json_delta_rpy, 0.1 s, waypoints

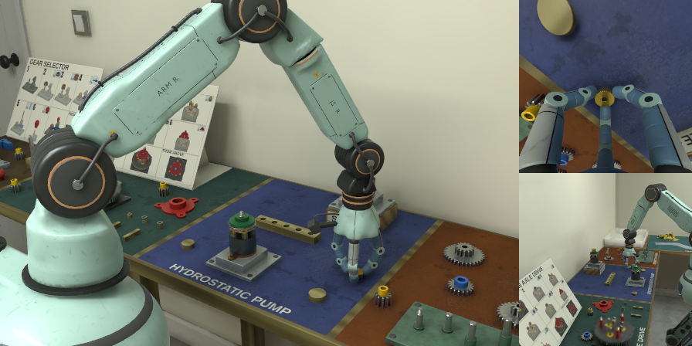R 419 -261 16, 0 0 -100, 93 36 0, 26, tips 0 -23 147, 18 10 147, -18 10 147. Base. Camera -508 -736 657, 73 57 -38, 60 -80 -3

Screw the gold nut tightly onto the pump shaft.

{"arm": {"position": {"x": -0.7, "y": 2.0, "z": 9.6}, "rotation": {"roll": -0.1, "pitch": -0.2, "yaw": 0.4}, "grip": 0.06, "thumb": {"thumb_x": 0.0, "thumb_y": 14.2, "thumb_z": -6.3}, "index": {"index_x": -17.2, "index_y": -9.2, "index_z": -9.4}, "middle": {"middle_x": 17.4, "middle_y": -10.2, "middle_z": -10.4}}, "base": {"forward": 0.2, "left": 0.4, "turn_left": 0.0}}
